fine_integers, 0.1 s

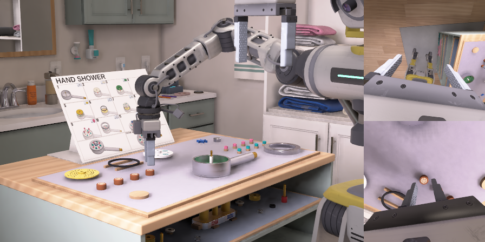R 303 -541 55, 0 1 -100, 36 93 1, 36. L 401 44 377, 0 0 -100, 0 -100 0, 110. Base. Camera 1066 803 442, -54 -83 -18, -84 54 0
30294,-54124,5485,-5810,-30848,-99,3641,40148,4355,37747,-31415,5,-8,11000,0,0,0

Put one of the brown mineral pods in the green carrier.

30282,-54142,5231,-5881,-30911,-64,3641,40120,4384,37750,-31415,4,0,11000,-5,3,1
